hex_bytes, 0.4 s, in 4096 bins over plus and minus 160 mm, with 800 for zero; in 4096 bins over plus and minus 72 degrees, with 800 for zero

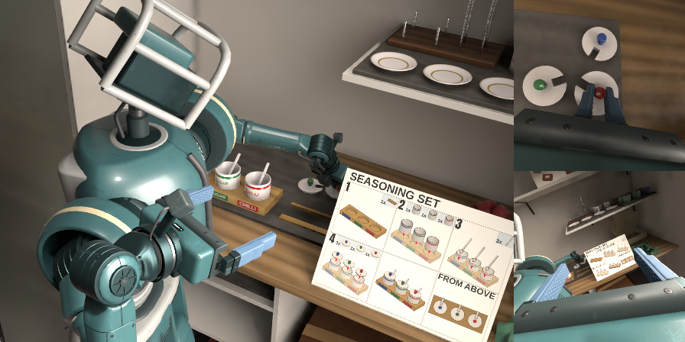R -10 519 680, 68 15 72, 71 11 -69, 110. L 277 1023 1500, 38 84 40, 75 -2 -66, 18. Base. Camera 1089, 2 55 84, 100 -4 0

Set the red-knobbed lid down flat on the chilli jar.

8008008008008008000008C465B3B67437FB922E46800800800
